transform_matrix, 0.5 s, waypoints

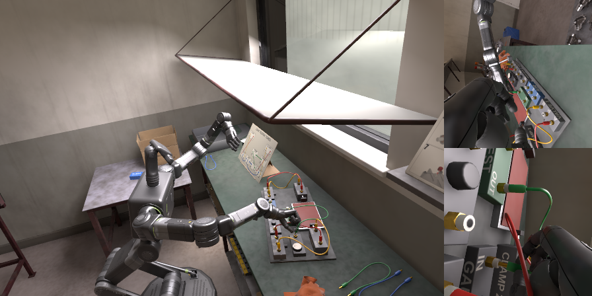R 749 -176 80, 54 -49 -68, 67 74 0, 0, tips 15 36 106, 19 57 109, 7 46 62, -10 44 56, -22 42 51. L 506 346 282, 52 -11 -85, 20 98 0, 14, tips 17 -27 106, 17 -67 108, 6 -43 74, -10 -40 67, -21 -39 60. Base. Camera 532 -1189 1025, -7 90 -42, 99 2 -13
right matrix: -0.505 0.671 0.543 0.749 0.458 0.741 -0.491 -0.176 -0.732 0.000 -0.681 0.080; gripper: 0.000; thumb: 0.015 0.036 0.106; index: 0.019 0.057 0.109; middle: 0.007 0.046 0.062; ring: -0.010 0.044 0.056; little: -0.022 0.042 0.051
left matrix: -0.830 0.196 0.523 0.506 0.164 0.981 -0.107 0.346 -0.533 -0.003 -0.846 0.282; gripper: 0.014; thumb: 0.017 -0.027 0.106; index: 0.017 -0.067 0.108; middle: 0.006 -0.043 0.074; ring: -0.010 -0.040 0.067; little: -0.021 -0.039 0.060
base: 0.000 0.000 0.000

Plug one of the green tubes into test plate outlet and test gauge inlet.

right matrix: -0.510 0.670 0.540 0.751 0.458 0.743 -0.489 -0.177 -0.728 -0.002 -0.685 0.074; thumb: 0.020 0.057 0.092; index: 0.023 0.035 0.093; middle: 0.007 0.046 0.061; ring: -0.010 0.043 0.056; little: -0.021 0.042 0.050
left matrix: -0.830 0.196 0.522 0.506 0.164 0.981 -0.107 0.346 -0.533 -0.003 -0.846 0.282; thumb: 0.017 -0.026 0.107; middle: 0.006 -0.043 0.075; ring: -0.010 -0.040 0.068; little: -0.021 -0.039 0.059
